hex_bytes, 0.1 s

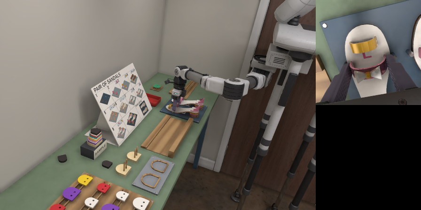R 188 725 1364, 0 100 -2, 38 2 93, 57. Base. Camera 761, 5 47 88, 99 -11 0

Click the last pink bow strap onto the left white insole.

8008008008008008005B8800800800
